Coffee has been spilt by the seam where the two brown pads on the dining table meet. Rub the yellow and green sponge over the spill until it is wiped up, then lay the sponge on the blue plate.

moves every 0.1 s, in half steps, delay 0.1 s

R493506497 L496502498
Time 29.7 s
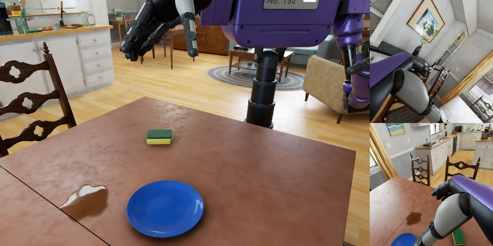C527 R484533433481576438406503533168t526481716i537682718m507683719r478684713l451681680e439432514 L648548429422518440442513580168t526518716i537318718m507317719r478316713l451319680e729627569

Ri499500500m500497500
Ri496500500m500466497r500482502l500496502
Ri493500499m501423474r501428488l503461511
Ri492500499m503406433r503397448l510407492
Ri494500499m503434426r504414408l513395443
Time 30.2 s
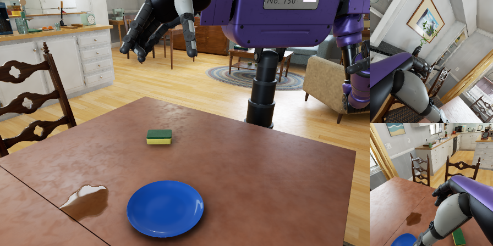C527 R484533433481576437406504533135t526481716i530682718m508603689r479608697l455632690e439433514 L648548429422518440442514580168t526518716i537318718m507317719r478316713l451319680e729627568

Rm503473448r503462421l509434421
Rm501494480r502494459l502483439
R499504496m501498489l500501478
Rm500500492r500500497l500503492
Rr500500498l501502495
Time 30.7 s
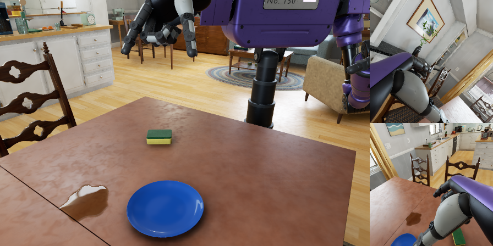C527 R484533434481576437406503533121t526481716i527682717m511575632r483570617l462567609e439432514 L648548429422518440442514580168t526518716i537318718m507317719r478316713l451319680e729627568

Rt500502501i500492502
R502512503500504500500t500511501i500481502l501500498
R507524514500510500500t500513502i500482502
R517540527502518499500t500513501i500487500
R523556540503526501500i500488500
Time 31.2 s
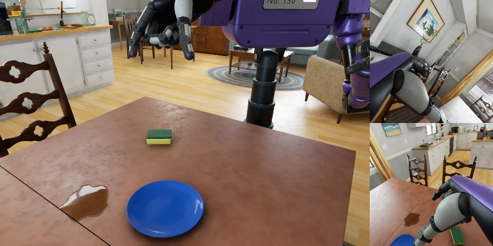C527 R486537438476575439408503540098t527495719i527662719m511576630r483570616l463569605e445430508 L648548429422518440442514580168t526518716i537318718m507317719r478316713l451319680e728627568

R525570546504532499500i500488500
R524580549505534497500t499504498i499488500
R523584547507534495500t499510500i499495500
R520588547507534495500t500512500i500497500
R520588542507534495500t500512500i500499500
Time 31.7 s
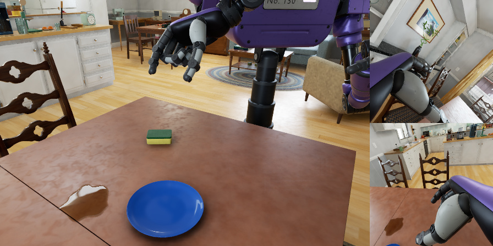C527 R491557452456574450426502567079t526506718i526648719m511576630r483570616l463569605e468431484 L648548429422518440442514580168t526518716i537318718m507317719r478316713l451319680e728627568

R517590542507534493500t500511500e552528445
R514592541507534493500t500505500i500493500m500500499r500501499l500500499e526546446
R512596538506534491500t500501500i500499500m500501500r500501500e515554451
R508596533504534492500t500503500i500497500m500501500e514552456
R504596531505534494500t500502500i500504500m500500501e511550463
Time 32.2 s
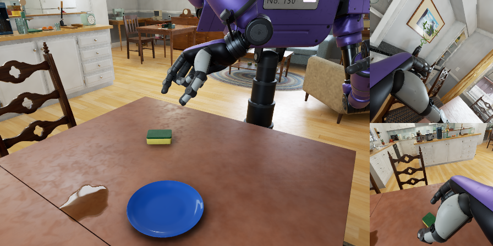C527 R494578464443575466450501586069t526515718i526644719m511576629r483571615l463569604e476444469 L648548429422519440442513580168t526518716i537318718m507317719r478316713l451319680e728627568

R499594527504534492500l501500500e501546473
R496592522504532492500e471566479
R490580514503524493500e437582490
R484572509502514492500e435574501
R480556502500506493500r500499500e459536507
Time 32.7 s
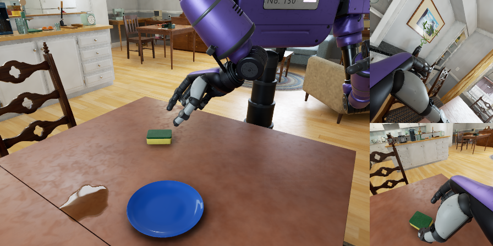C527 R492602472437576486477499597068t526517718i526647719m511576630r483571616l463569604e468472458 L648548429422519440442513580168t526518716i537318718m507317719r478316713l451319680e729627568

R483538497e486506505
R491522497
hold
hold
hold
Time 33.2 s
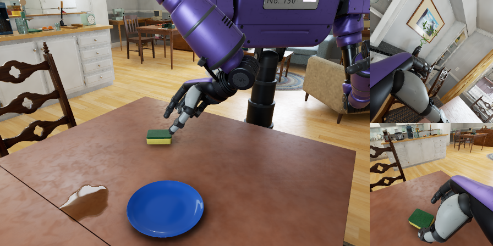C527 R489606472438577486477500597068t526517718i526647719m511576630r483570616l463569604e465476459 L648548429422518440442514580168t526518716i537318718m507317719r478316713l451319680e729627569

hold
hold
R499506496
R501510494
hold
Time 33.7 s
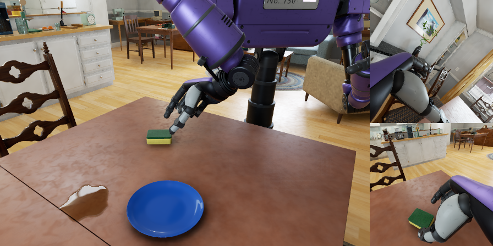C527 R489606472438578486477500597068t526517718i526647719m511576630r483570616l463569604e465476459 L648548429422518440442514580168t526518716i537318718m507317719r478316713l451319680e729627569

R499508496
hold
hold
R499506496
R489516495
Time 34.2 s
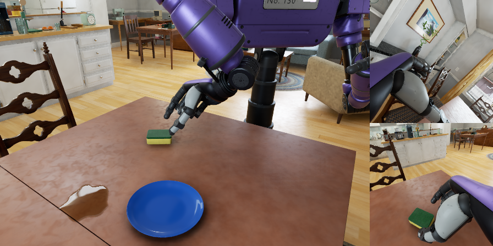C527 R489607472438578486477500597068t526517718i526647719m511576630r483570616l463569604e465476459 L648548429422518440442514580168t526518716i537318718m507317719r478316713l451319680e729627569

R478528493
R469540490
R466546490t500504500i500496500
R470544492t500505500i500495500
R478540493t500508500i500491500e494502502
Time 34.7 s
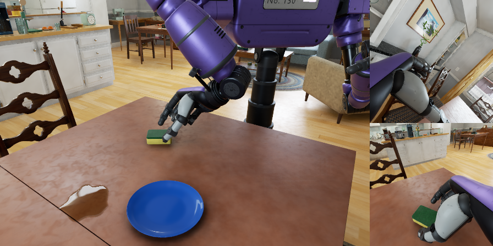C527 R481616470438577486478500598064t526520718i526643719m511576630r483570616l463569604e463481459 L648548429422518440442513580168t526518716i537318718m507317719r478316713l451319680e729627569

R487530495t500511500i500488500 L499504496
R492522496t500511500i500495500
R498512497t500503500i500497500m500500499r499500499
Rt500499500i500497500m500500499r499500500
Rt500499500i500498500
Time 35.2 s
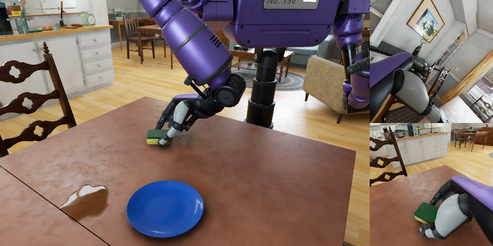C527 R479620470438577486477500597049t526529718i526634720m511576630r482570615l463569604e462484458 L648548429422518440442514580168t526518716i537318718m507317719r478316713l451319680e729627569

Rt500505499i500494499m500500498r500501498l500500498
Rt500507500i500493500m500500501r500501500l500500501
Rt500512500i500488500l500500501
Rt500511500i500490500r500500501
Rt500501500i500498500
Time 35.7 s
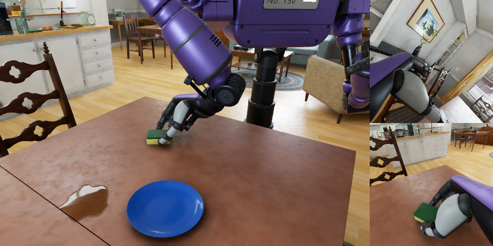C527 R479620470438578486477500597036t526538718i527625720m511576630r482571616l462569604e461484458 L648548429422518440442514580168t526518716i537318718m507317719r478316713l451319680e729627569

Rt500507499i500492499m500500498r500500498l501500498
Rt501512498i501486498m500499494r500500495l501501495
Rt501516497i501484497r500500495
Rt501514497i501486497m500500494r500500495l501501496
Rt501512498i501488497m500500494r500501495l501501496
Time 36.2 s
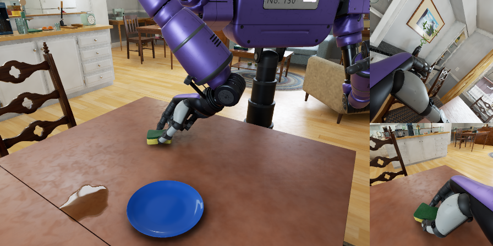C527 R479620470438578486477500597023t527546717i527616719m511575624r483570611l463570600e461484459 L648548429422518440442514580168t526518716i537318718m507317719r478316713l451319680e729627569

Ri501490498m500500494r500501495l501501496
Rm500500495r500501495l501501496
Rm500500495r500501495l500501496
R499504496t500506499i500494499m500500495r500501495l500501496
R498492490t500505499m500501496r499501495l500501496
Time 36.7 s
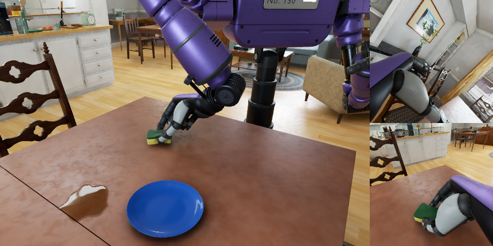C527 R479620470438578486477500597018t527549716i527613718m511575615r483571603l462572593e461484459 L648548429422518440442514580168t526518716i537318718m507317719r478316713l451319680e729627569

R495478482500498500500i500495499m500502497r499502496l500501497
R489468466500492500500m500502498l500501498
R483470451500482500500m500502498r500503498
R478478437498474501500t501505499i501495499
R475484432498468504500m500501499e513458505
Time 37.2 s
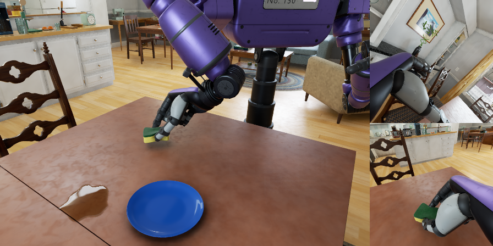C527 R476613461441578480468501595021t526549717i527614719m511578610r483574598l461573589e459478461 L648548429422518440442514580168t526518716i537318718m507317719r478316713l451319680e729627569

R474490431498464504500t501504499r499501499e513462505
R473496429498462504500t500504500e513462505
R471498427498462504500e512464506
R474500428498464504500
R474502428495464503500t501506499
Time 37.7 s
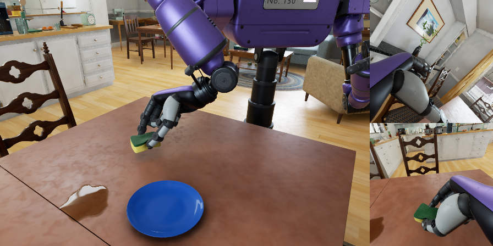C527 R469610442450577461438501579023t526547718i527614719m511579610r482575598l461573589e458473464 L648548429422518440442514580168t526518716i537318718m507317719r478316713l451319680e729627568

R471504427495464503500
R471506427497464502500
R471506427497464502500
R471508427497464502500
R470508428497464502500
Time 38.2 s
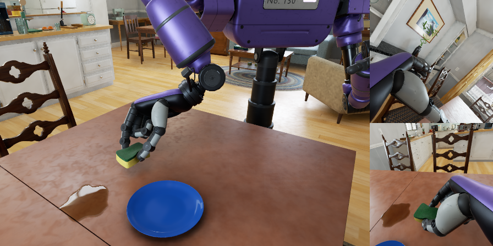C527 R462609422466576445416501554023t526547718i527614719m511579610r482575598l461573589e455469468 L648548429422518440442514580168t526518716i537318718m507317719r478316713l451319680e729627569

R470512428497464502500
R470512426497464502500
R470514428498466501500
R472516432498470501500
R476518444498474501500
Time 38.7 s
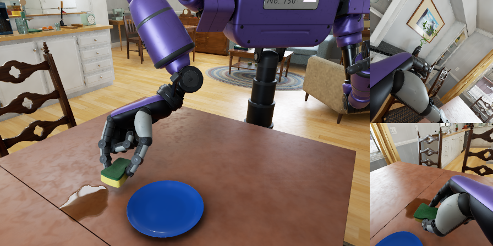C527 R455611402485575435403500522023t526547718i527614719m511579610r482575598l461573589e448467474 L648548429422518440442514580168t526518716i537318718m507317719r478316713l451319680e729627569

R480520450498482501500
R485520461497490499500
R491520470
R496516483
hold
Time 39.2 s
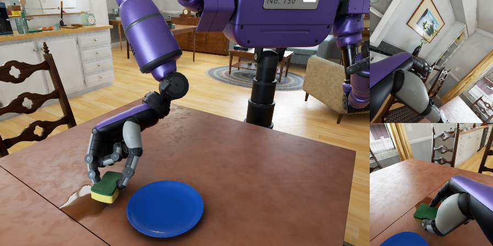C527 R451615392493574433401500510023t526547718i527614719m511579610r482575598l461573589e444470476 L648548429422518440442513580168t526518716i537318718m507317719r478316713l451319680e729627568

hold
R501516494
R501530487
R502536479
R502532472
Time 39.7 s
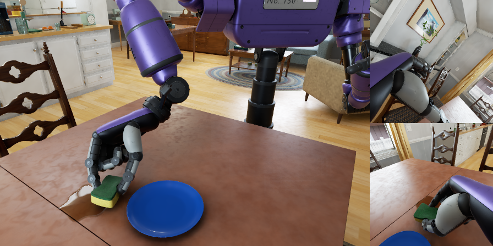C527 R451619390493574433401500511023t526547718i527614719m511579610r482575598l461573589e446473472 L648548429422518440442513580168t526518716i537318718m507317719r478316713l451319680e729627568

R500520458500500500500
R492510447
R478508437t501506499
R461508437
R442506455
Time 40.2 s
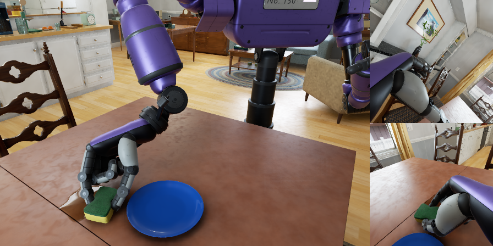C527 R448621378492574433401500511023t526547717i527614719m511579610r482575598l461573589e450476469 L648548429422518440442513580168t526518716i537318718m507317719r478316713l451319680e729627568

R429506479
R422508500e458464549
R423508515
R430508529
R436508542
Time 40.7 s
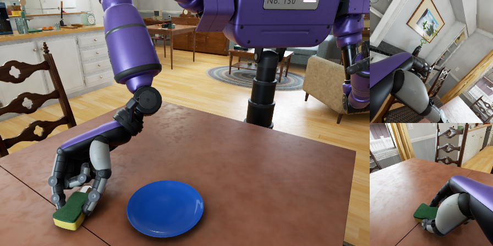C527 R429621377494574433401501510023t527547718i527614719m511579610r482575598l461573589e440476477 L648548429422518440442514580168t526518716i537318718m507317719r478316713l451319680e729627568

R456508555
R476510563
R501510568e473462548
R521510566
R545510551
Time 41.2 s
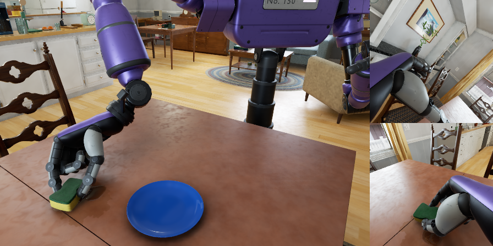C527 R425620394494574433400500510023t527547718i527614719m511579610r482575598l461573589e431475488 L648548429422518440442514580168t526518716i537318718m507317719r478316713l451319680e729627568

R562510533
R570510510e528474481
R575510492
R575510475
R570508464
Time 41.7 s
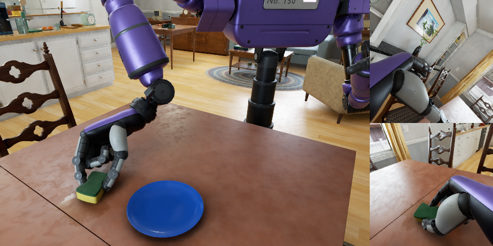C527 R441621398492573432401499512022t526548717i527615719m511579610r482575598l461573589e436475482 L648548429422518440442513580168t526518716i537318718m507317719r478316713l451319680e728627568

R557508448
R539506437
R513506428
R487506429
R461506440
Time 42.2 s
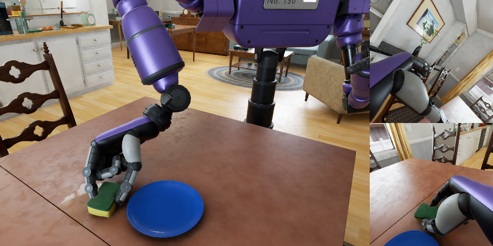C527 R450621383491573433401499512022t526549717i527615719m511579610r482575598l461573589e447477470 L648548429422518440442513580168t526518716i537318718m507317719r478316713l451319680e728627568

R441506458
R429506486e464468542
R425506508
R428506530
R440510544
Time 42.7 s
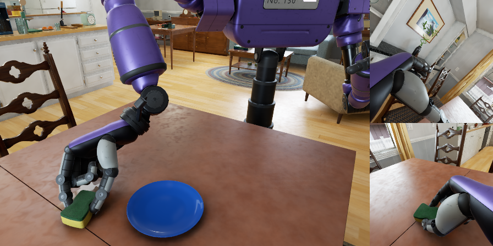C527 R435621378493574433401500510023t527547718i527614719m511579610r482575598l461573589e443477474 L648548429422518440442514580168t526518716i537318718m507317719r478316713l451319680e729627569

R470510555
R502508555
R526508541
R537510518
R533512499
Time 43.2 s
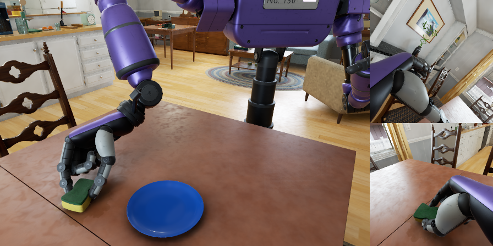C527 R433620390493573432401500510023t526548717i527614719m511579610r482575598l461573589e434476484 L648548429422518440442514580168t526518716i537318718m507317719r478316713l451319680e729627569

R525510490
R513508491
hold
hold
R507490495e499456520
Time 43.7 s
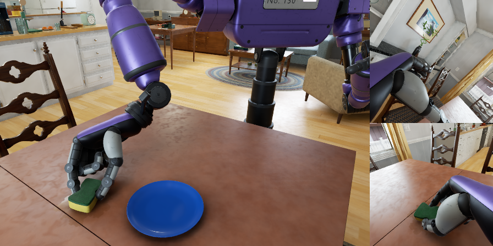C527 R437621390492574433401500511022t526548717i527615719m511579610r482575598l461573589e437477480 L648548429422518440442514580168t526518716i537318718m507317719r478316713l451319680e728627569

R515474494
R538460488500492500500
R562458484503486501500
R582468477503482501500
R597482474500478500500
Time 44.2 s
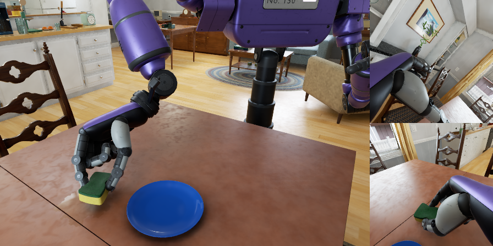C527 R450610387499574433400500502022t526548717i527615719m511579610r482575598l461573589e439468481 L648548429422518440442514580168t526518716i537318718m507317719r478316713l451319680e729627569

R604494474500478500500e535456488
R603502477500478500500e539462483
R602504475502476499500e537464487
R596508477501476497500e534468489
R581510480501480497500
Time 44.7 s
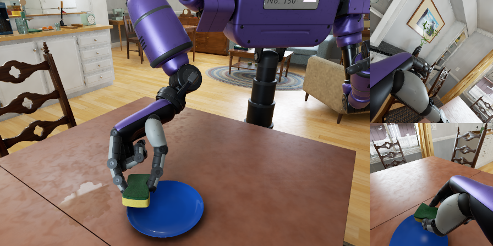C527 R475609382510575434401499484022t526548717i527615719m511579610r482575598l461573589e448466474 L648548429422518440442513580168t526518716i537318718m507317719r478316713l451319680e728627568

R568510482501484497500
R551510486501488497500e499490506
R534510489e479502515
R514512495e478498518
Re485486517
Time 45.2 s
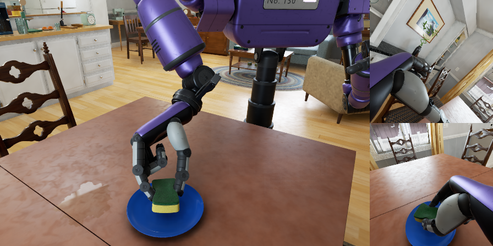C527 R491611379516575436403499475022t526548717i527615719m511579610r482575598l461573589e452470469 L648548429422518440442514580168t526518716i537318718m507317719r478316713l451319680e729627568

hold
hold
hold
hold
hold
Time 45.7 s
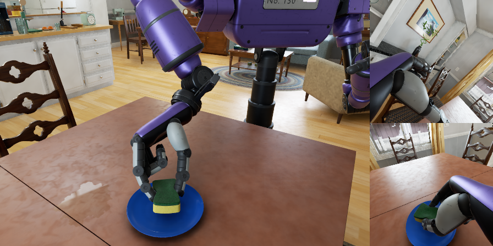C527 R491611379517575436403500474022t526548717i527615719m511579610r482575598l461573589e451470470 L648548429422518440442514580168t526518716i537318718m507317719r478316713l451319680e729627569

R498518497
R497532495
R497540495
R498536497
R500528500
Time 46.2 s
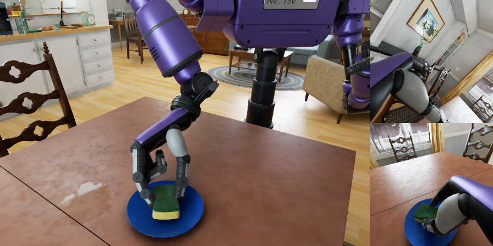C527 R490616378517575436403500474022t526548717i527615719m511579610r482575598l461573589e451474468 L648548429422518440442513580168t526518716i537318718m507317719r478316713l451319680e729627569

R501518497
R499512496
hold
hold
Rr500501500
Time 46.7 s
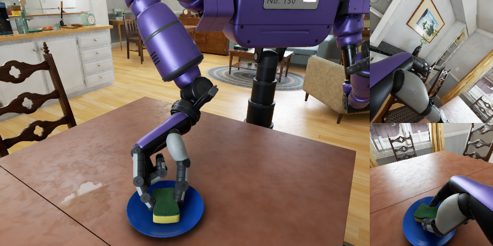C527 R490618379517574436403500474022t526548717i527615719m511579610r482575598l461573589e452476467 L648548429422518440442514580168t526518716i537318718m507317719r478316713l451319680e729627569

Rt500500499i500499500m500499503r500499503l501499503
Rt500490500i500510500m500499507r500497511l501498506
Rt500485500i499516500m500498516r500497509l502495510
Rt501487500i500514500m500499510r500497513l501497511
Rt500491500i499510500m499500511
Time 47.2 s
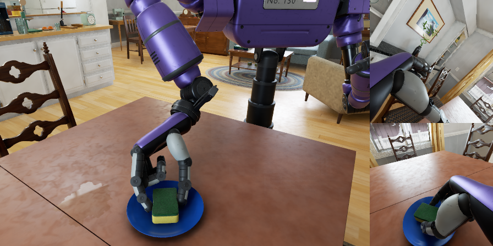C527 R490618379517575436403500474043t526534717i526630719m511576623r483571609l463568599e452476467 L648548429422518440442514580168t526518716i537318718m507317719r478316713l451319680e729627569

Rt500497500i500503500m499500507r500498505l501500503
Rr500500502l501500502
R499504498t500497500i500502500m500500502
R499492503t500491500i500508500
R498478508t500497500i500503500
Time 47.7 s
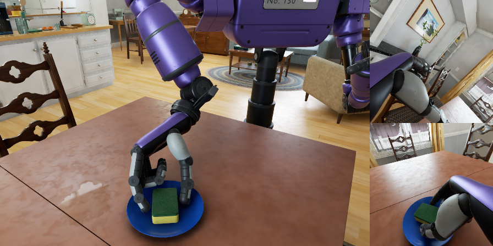C527 R490618379517575436403500474050t526529717i526635719m511576630r483570616l463569604e452476467 L648548429422518440442514580168t526518716i537318718m507317719r478316713l451319680e729627569

R496458522t500491500i500508500
R495442535t500486500i500514500
R494432548t500477500i500522500
R496432557i500517500
R495438559e472428568
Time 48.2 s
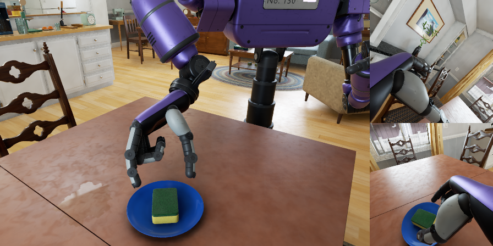C527 R489602389518575436404500474084t526507718i526657719m511576630r483570616l463569604e444467477 L648548429422518440442514580168t526518716i537318718m507317719r478316713l451319680e729627569

R496444557
R497454548
R497464541
R498478528
R498488518
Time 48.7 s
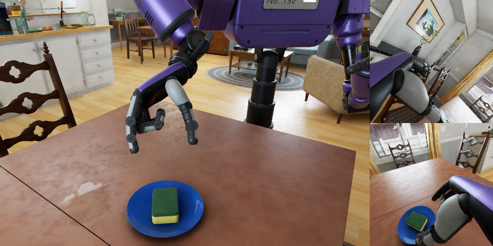C527 R488588403518574436404501473091t526501717i526662719m511576630r483570616l463569604e436456493 L648548429422518440442514580168t526518716i537318718m507317719r478316713l451319680e729627569

R500496507
hold
R499506496
hold
hold
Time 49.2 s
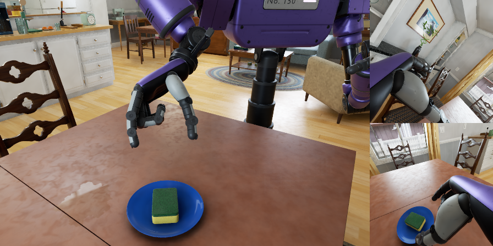C527 R488586405517575436403500474091t526501717i526662719m511576630r483570616l463569604e435455495 L648548429422518440442513580168t526518716i537318718m507317719r478316713l451319680e728627568

hold
hold
hold
hold
hold
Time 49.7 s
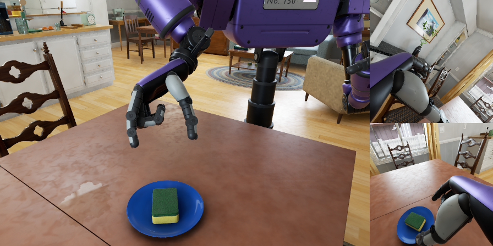C527 R488586406517575436403500474091t526501717i526662719m511576630r483570616l463569604e435455495 L648548429422518440442514580168t526518716i537318718m507317719r478316713l451319680e728627568

hold
hold
hold
hold
hold
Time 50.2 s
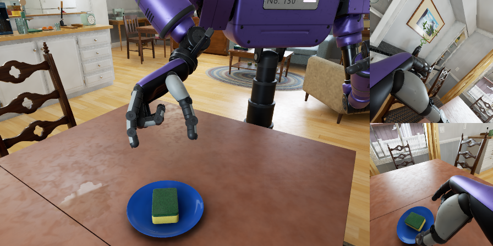C527 R488586406517575436403500474091t526501717i526662719m511576630r483570616l463569604e435455495 L648548429422518440442514580168t526518716i537318718m507317719r478316713l451319680e728627568

hold
hold
hold
hold
hold
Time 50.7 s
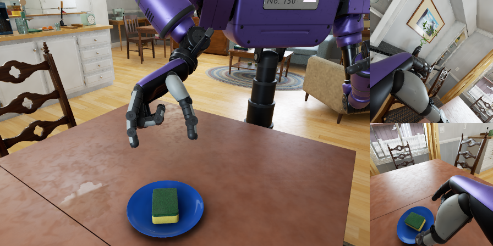C527 R488586406517575436403500474091t526501717i526662719m511576630r483570616l463569604e435455495 L648548429422518440442514580168t526518716i537318718m507317719r478316713l451319680e729627568

done
